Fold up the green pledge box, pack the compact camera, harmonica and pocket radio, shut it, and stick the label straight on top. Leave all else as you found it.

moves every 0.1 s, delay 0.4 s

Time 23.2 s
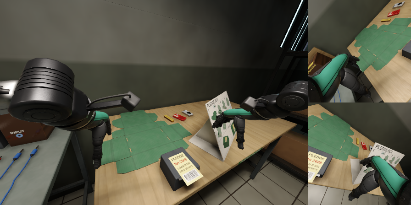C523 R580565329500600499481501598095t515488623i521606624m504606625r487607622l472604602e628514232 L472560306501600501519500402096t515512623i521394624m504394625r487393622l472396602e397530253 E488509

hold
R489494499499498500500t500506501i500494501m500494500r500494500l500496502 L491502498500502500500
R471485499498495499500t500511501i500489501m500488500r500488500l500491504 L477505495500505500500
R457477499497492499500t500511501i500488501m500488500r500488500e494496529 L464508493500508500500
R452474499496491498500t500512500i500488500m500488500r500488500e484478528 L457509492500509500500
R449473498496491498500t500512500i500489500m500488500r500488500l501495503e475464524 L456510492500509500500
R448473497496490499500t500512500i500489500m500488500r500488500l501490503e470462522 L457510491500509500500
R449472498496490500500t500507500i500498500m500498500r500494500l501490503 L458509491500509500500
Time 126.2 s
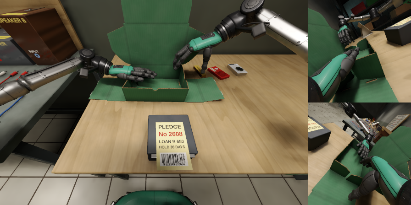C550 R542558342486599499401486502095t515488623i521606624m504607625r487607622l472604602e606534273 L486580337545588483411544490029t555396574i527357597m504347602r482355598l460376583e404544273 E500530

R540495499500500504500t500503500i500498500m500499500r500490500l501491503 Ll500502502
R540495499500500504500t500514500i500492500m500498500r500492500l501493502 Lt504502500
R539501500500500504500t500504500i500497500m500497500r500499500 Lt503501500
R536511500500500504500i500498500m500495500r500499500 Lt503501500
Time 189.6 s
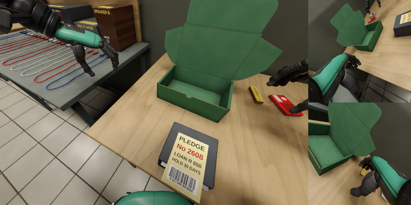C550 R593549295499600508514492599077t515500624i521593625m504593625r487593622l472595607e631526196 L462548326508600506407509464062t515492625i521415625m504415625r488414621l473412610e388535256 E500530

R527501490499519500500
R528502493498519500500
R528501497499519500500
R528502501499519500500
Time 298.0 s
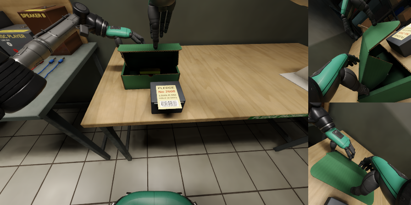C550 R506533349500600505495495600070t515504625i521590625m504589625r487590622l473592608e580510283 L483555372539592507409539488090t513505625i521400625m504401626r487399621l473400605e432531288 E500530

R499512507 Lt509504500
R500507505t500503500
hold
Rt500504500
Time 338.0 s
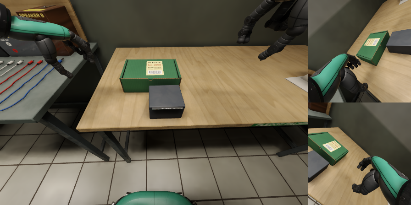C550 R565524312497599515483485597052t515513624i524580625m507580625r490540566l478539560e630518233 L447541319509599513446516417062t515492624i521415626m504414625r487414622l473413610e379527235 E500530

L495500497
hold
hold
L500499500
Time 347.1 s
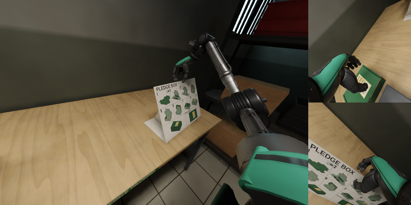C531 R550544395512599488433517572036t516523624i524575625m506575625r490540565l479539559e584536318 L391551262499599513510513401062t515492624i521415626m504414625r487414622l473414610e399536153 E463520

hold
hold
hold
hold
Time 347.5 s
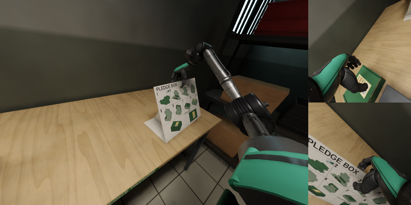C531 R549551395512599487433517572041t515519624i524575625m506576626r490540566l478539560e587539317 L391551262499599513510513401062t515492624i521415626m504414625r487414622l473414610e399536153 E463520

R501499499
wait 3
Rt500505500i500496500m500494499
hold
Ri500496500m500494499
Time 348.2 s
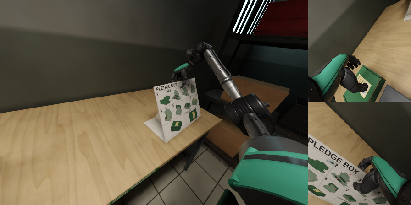C531 R550551395512599487433517572041t515519624i524575625m506576626r490540566l478539560e588539317 L391551262499599513510513401062t515492624i521415626m504414625r487414622l473414610e399536153 E463520

Rt500504500i500496500m500496500
Ri500496500m500496500
Rt500503500i500496500m500496500
Rt500503500i500496500m500496500
Rt500504500i500496500m500496500
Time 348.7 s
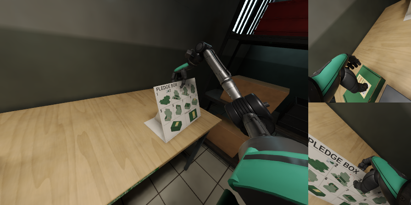C531 R550551395512599487433517572031t515524624i524571625m506569625r490540566l478539560e588539317 L391551262499599513510513401062t515492624i521415626m504414625r487414622l473414610e399536153 E463520

Rt500504500i500496500m500496500
Rt500504500i500496500m500496500
Rt500504500i500496500m500496500
Rt500504500i500496500m500496500
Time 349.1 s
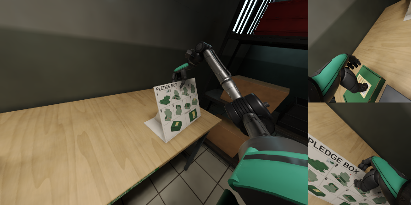C531 R550551395512599487433517572022t515527624i524566625m506564625r490540566l478539560e588539317 L391551262499599513510513401062t515492624i521415626m504414625r487414622l473414610e399536153 E463520

Rt499504500i500496500m500496500
Rt499504500i500495500m500496500
Rt500504500i500495500m500496500
Rt500504500i500495500m500495500
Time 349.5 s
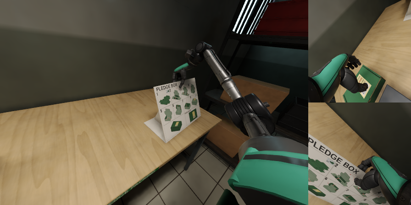C531 R550551395512599487433517572012t516532624i524561625m506559625r490540566l478539560e588539317 L391551262499599513510513401062t515492624i521415626m504414625r487414622l473414610e399536153 E463520

Rt500504500i500495500m500501500
Ri500495500m500501500
Rt501506498i499497498m500496498r500500499
Rt501512495i498494496m499493497r500500497l501500497
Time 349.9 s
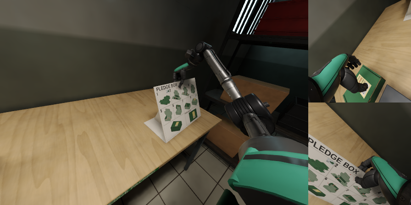C531 R550551395512599487433517572003t515537624i524555625m506555625r490540566l478539560e588539317 L391551262499599513510513401062t515492624i521415626m504414625r487414622l473414610e399536153 E463520

Rt502517493i497492496m499491496
Rr500500497
Rr500500497l501500497
Rr500500497
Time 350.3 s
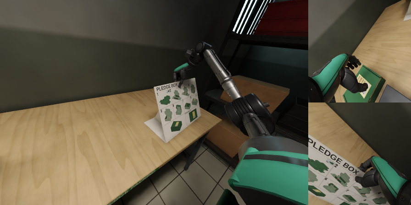C531 R550551395512599487433517572000t515538624i524553626m506554625r490540566l478539560e588539317 L391551262499599513510513401062t515492624i521415626m504414625r487414622l473414610e399536153 E463520

Rr500500497
Rr500500497l500500498
hold
R494499495
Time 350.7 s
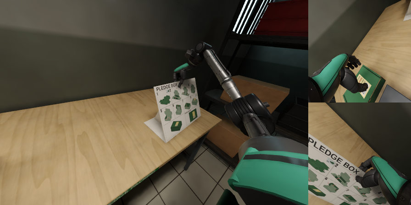C531 R550551395512599487433517572000t515540624i523554625m506554625r490540562l479539556e588539317 L391551262499599513510513401062t515492624i521415626m504414625r487414622l473414610e399536153 E463520

R482499486r500501498l500501498
R471498478e508501496
R465498473500499500500
R462498472t502514495r499501499l500501499
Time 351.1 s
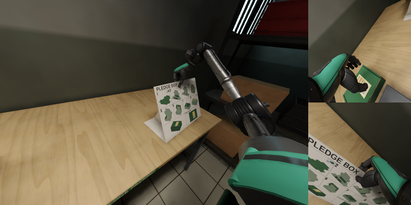C531 R549551395512599487433517572000t515540624i523554625m506554625r490540559l479539553e588539317 L391551262499599513510513401062t515492624i521415626m504414625r487414622l473414610e399536153 E463520

R462499471
R462499471499499501500
R462499471t503515494r500502499l500501500
R461499471
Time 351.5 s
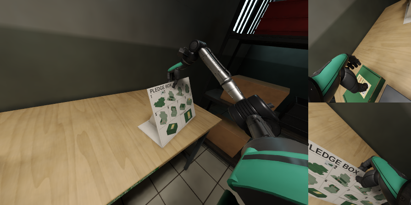C531 R537551386512599488432517572000t514540624i523553625m506554625r491541557l479540552e590539315 L391551262499599513510513401062t515492624i521415626m504414625r487414622l473414610e399536153 E463520

R461499471500499500500
R462499471e487499506
R462499471499499500500
R462498471m500490495
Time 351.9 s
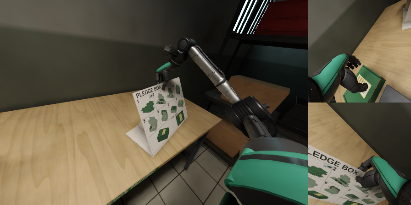C531 R521551374512599488432517571000t514540624i523552625m506554625r490542556l478542551e589541316 L391551262499599513510513401062t515492624i521415626m504414625r487414622l473414610e399536153 E463520

R462500471
R462499472
R462499471499499501500
R462498471
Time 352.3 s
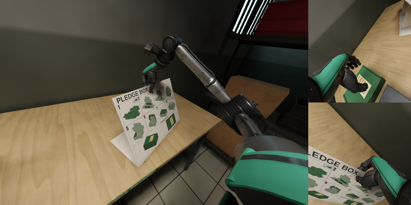C531 R505551362513598488431517570000t514540624i523552625m506554625r490543556l478542551e583542319 L391551262499599513510513401062t515492624i521415626m504414625r487414622l473414610e399536153 E463520

R462499471500499500500e471497507
R462499471500499500500t504515495i499494498m498490495e469496506
R462499471e468497504
R462499471e467497502
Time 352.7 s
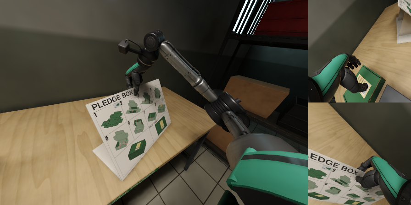C531 R489551350512598488430517569000t514540624i523552625m507554625r490543556l478542551e573543322 L391552262499599513510513401062t515492624i521415626m504414625r487414622l473414610e399536153 E463520

R463499471500499500500e466496501
R464499473
R466499474
R471499478500499501500
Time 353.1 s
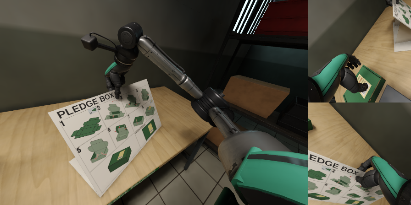C531 R473551338513598488429517569000t514539624i523552625m507554625r490543556l478542551e560541325 L391551262499599513510513401062t515492624i521415626m504414625r487414622l473414610e399536153 E463520

R477500482
R485499488
hold
R499499499t505515494i499495497m499489494
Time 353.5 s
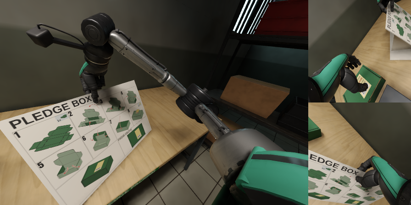C531 R458550327513598489429517568000t514539624i523552625m506554625r490543556l478542551e546539325 L391551262499599513510513401062t515492624i521415626m504414625r487414622l473414610e399536153 E463520

hold
hold
Rt502508497i499497499m499494497
Rt499500500i500500501m499500500
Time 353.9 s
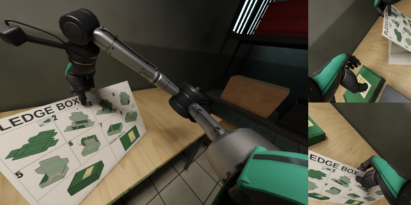C531 R452551323513599489428517567000t514539624i523552625m506554625r490543556l478542551e539539324 L391551262499599513510513401062t515492624i521415626m504414625r487414622l473414610e399536153 E463520

Rt500499500i500501500m500501500
Rt500498500i500501500m500501500
Rt500498500i500502500m500502500
Rt500497500i500503500m500502500
Rt501492500i500510500m500509499r500499504l501498502
Rt501487500i500515500m500513499l500499503
Rt501483500i500518500m500516499r500497504l501498506
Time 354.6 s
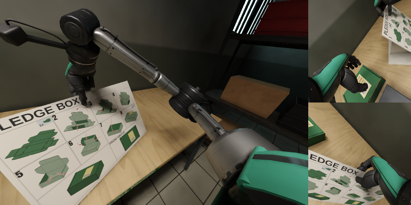C531 R452551323512599489428517567002t514538624i523554625m506556626r490543556l478542551e539539324 L391551262499599513510513401062t515492624i521415626m504414625r487414622l473414610e399536153 E463520

Rt501487500i500514500m500513500r500499505l500500504
Rr500499505l500500502
Rr500500504l500500502
hold
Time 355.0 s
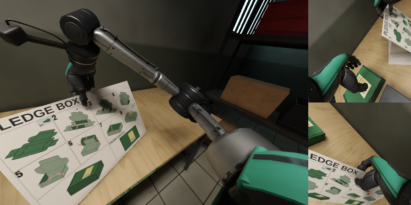C531 R452551323512599489428517567019t514530624i523563625m506565625r490542559l478540553e539539324 L391551262499599513510513401062t515492624i521415626m504414625r487414622l473414610e399536153 E463520

Rr500500502
Rr500500501l500500501
hold
R500493499
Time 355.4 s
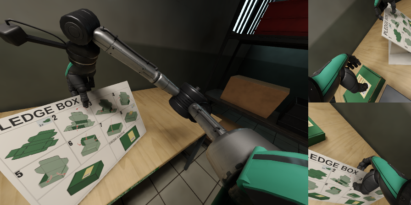C531 R452551323512599489428517567044t515517624i523577625m506577625r490540564l478540557e539539324 L391551262499599513510513401062t515492624i521415626m504414625r487414622l473414610e399536153 E463520

R500482499l501499501
R502469500e497477498
R505460500e500465497
R517462500e516467499
R534477500e530480502
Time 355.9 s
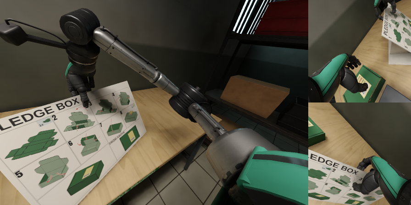C531 R452550323512599489428517567045t515517624i523577625m506578625r490540566l478540559e539539324 L391551262499599513510513401062t515492624i521415626m504414625r487414622l473414610e399536153 E463520

R544489501e544489503
R544494501e542496502
R538496501e534500500
R531497501
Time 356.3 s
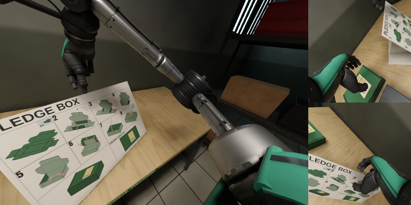C531 R455536323513599489428517567045t515517624i523577625m506578625r490540566l479539560e540527323 L391551262499599513510513401062t515492624i521415626m504414625r487414622l473414610e399536153 E463520

R521497500
R510501499
hold
hold
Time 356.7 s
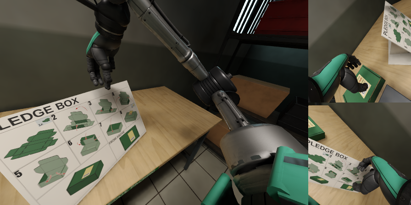C531 R473533323512599489428517568045t515517624i523577625m506578625r490540566l479539560e557525324 L391551262499599513510513401062t515492624i521415626m504414625r487414622l473414610e399536153 E463520

R500499500
hold
hold
R500500500
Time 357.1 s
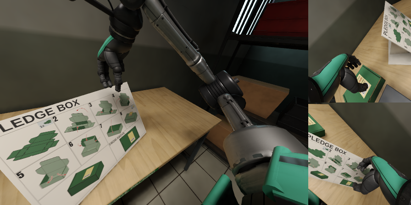C531 R478533323512599488428517568045t515517624i523577625m506578625r490540566l479539560e561526324 L391552262499599513510513401062t515492624i521415626m504414625r487414622l473414610e399536153 E463520

hold
hold
hold
hold
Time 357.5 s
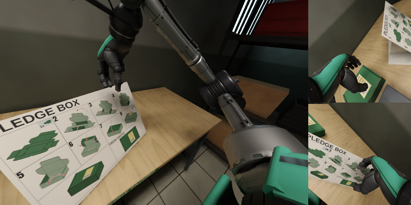C531 R478533323513599488428517567045t515517624i523577625m506578625r490540566l479539560e561526324 L391552262499599513510513401062t515492624i521415626m504414625r487414622l473414610e399536153 E463520

hold
hold
hold
hold
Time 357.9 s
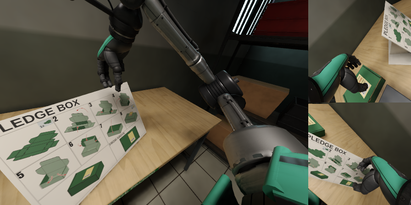C531 R478533323513599488428517567045t515517624i523577625m506578625r490540566l479539560e561526324 L391552262499599513510513401062t515492624i521415626m504414625r487414622l473414610e399536153 E463520

hold
hold
hold
hold
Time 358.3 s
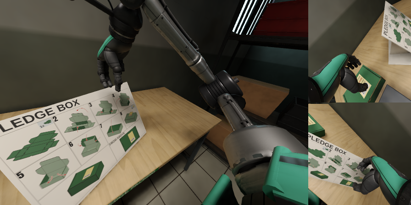C531 R478533323513599488428517567045t515517624i523577625m506578625r490540566l479539560e561526324 L391552262499599513510513401062t515492624i521415626m504414625r487414622l473414610e399536153 E463520

done
